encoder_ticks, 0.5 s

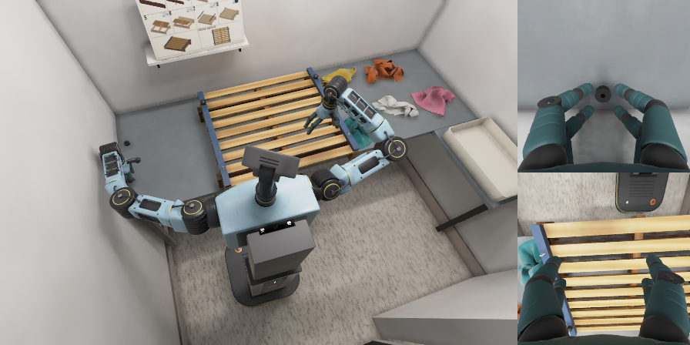R joints 145 80 -117 117 -69 110 128, 362 -349 315, 0 0 -100, 0 100 0, 112, tips 19 -66 131, 19 66 131, -19 66 131, -19 -66 131. L joints 70 65 -78 56 83 -80 -7, 492 566 50, -1 6 -100, -100 -4 1, 28, tips 18 22 131, 19 -22 131, -19 -22 131, -19 22 132. Torso joints 679. Base. Camera -266 125 1245, 45 -14 -88, -26 -96 2
3703,2961,717,3374,1260,3305,3504,112,19,-66,131,19,66,131,-19,66,131,-19,-66,131,2843,2793,1160,2686,2998,1139,1970,28,18,22,131,19,-22,131,-19,-22,131,-19,22,132,679,0,0,2048

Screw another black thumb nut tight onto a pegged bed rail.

3703,2960,717,3373,1261,3304,3504,112,19,-66,131,19,66,131,-19,66,131,-19,-66,131,2842,2784,1143,2663,3008,1158,1957,28,18,22,131,19,-22,131,-19,-22,131,-19,22,131,679,0,0,2048
